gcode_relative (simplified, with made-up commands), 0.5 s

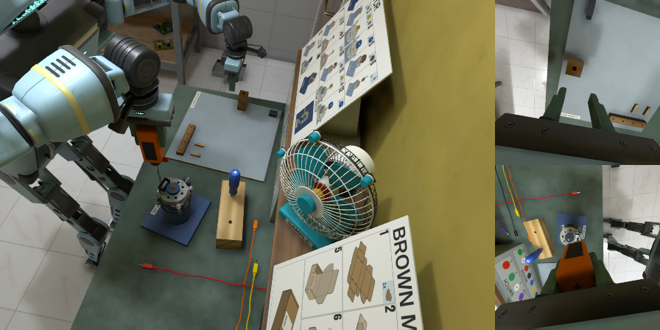R 428 -110 347, 1 0 -100, -97 -25 -1, 42. L 466 378 132, 0 0 -100, 9 -100 0, 40. Base. Camera 728 -528 943, -11 58 -81, 95 30 9

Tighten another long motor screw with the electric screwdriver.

T1 G91 G1 X-2.5 Y-17.2 Z-29.6 A0.0 B0.1 C-0.6 S29.1
